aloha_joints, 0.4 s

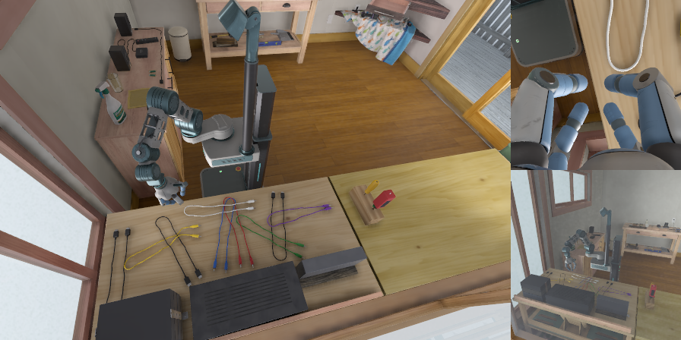R joints -16 -46 26 103 -19 59 45, 327 383 64, -22 -6 -97, 82 52 -22, 37, tips 0 -28 158, 28 0 158, 0 28 158, -28 0 158. Torso joints 557. Base. Camera 140 970 1083, -18 -54 -82, -97 22 7
[-0.274, -0.799, 0.452, 1.802, -0.324, 1.023, 0.780, 0.23, 0.000, -0.028, 0.158, 0.028, 0.000, 0.158, 0.000, 0.028, 0.158, -0.028, 0.000, 0.158, 0.557, 0.000, 0.000, 0.000]

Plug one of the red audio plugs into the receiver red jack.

[-0.624, -0.717, 0.492, 1.830, -0.156, 0.596, 1.444, 0.23, 0.000, -0.028, 0.158, 0.028, 0.000, 0.158, 0.000, 0.028, 0.158, -0.028, 0.000, 0.158, 0.557, 0.000, 0.000, 0.000]
